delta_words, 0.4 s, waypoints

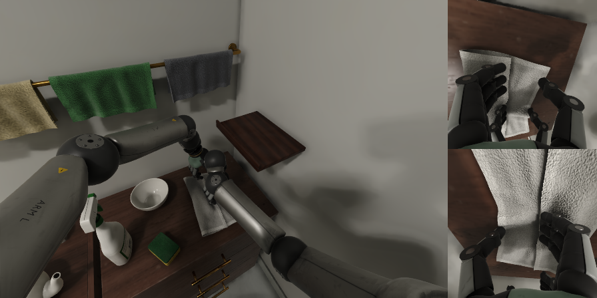R -17 678 460, 5 99 12, -87 10 -48, 60, tips 0 -39 145, 23 39 147, 0 38 146, -23 38 147. L -83 637 564, 18 96 23, 85 -27 46, 55, tips 0 38 145, 23 -36 146, 0 -36 147, -23 -36 146. Base. Head -8 42. Camera 706, 0 67 74, 100 0 0

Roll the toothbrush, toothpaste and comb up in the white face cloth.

R right 1 down 1 tipaway 0 open 1t500500500i500499500m500500500r500500500 L right 10 down 28 away 7 tipaway 1 open 1t500500500i500500500m500499500r500499500 B500500500
